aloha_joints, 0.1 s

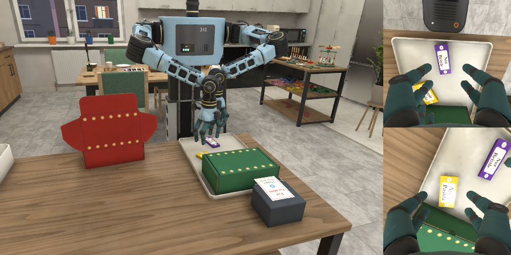R joints 83 16 -110 82 86 -68 -54, 472 -42 910, -1 -1 -100, -53 85 0, 71, tips 19 -44 131, 19 43 131, -19 43 131, -19 -43 131. L joints 86 22 -117 113 75 -66 9, 338 39 909, 0 0 -100, -7 100 0, 55, tips 19 36 131, 19 -36 131, -19 -36 131, -19 36 131. Torso joints 805. Base. Camera 1386 -367 1371, -88 25 -40, 26 96 2
[1.504, 0.377, -2.039, 1.969, 1.301, -1.151, 0.160, 0.49, 0.019, 0.036, 0.131, 0.019, -0.036, 0.131, -0.019, -0.036, 0.131, -0.019, 0.036, 0.131, 1.448, 0.284, -1.920, 1.426, 1.504, -1.185, -0.950, 0.63, 0.019, -0.044, 0.131, 0.019, 0.043, 0.131, -0.019, 0.043, 0.131, -0.019, -0.043, 0.131, 0.805, 0.000, 0.000, 0.000]

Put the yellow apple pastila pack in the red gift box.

[1.466, 0.351, -2.026, 1.933, 1.284, -1.153, 0.297, 0.50, 0.019, 0.036, 0.131, 0.019, -0.036, 0.131, -0.019, -0.036, 0.131, -0.019, 0.036, 0.131, 1.424, 0.235, -1.913, 1.342, 1.505, -1.181, -0.901, 0.63, 0.019, -0.044, 0.131, 0.019, 0.043, 0.131, -0.019, 0.044, 0.131, -0.019, -0.043, 0.131, 0.805, 0.000, 0.000, 0.000]
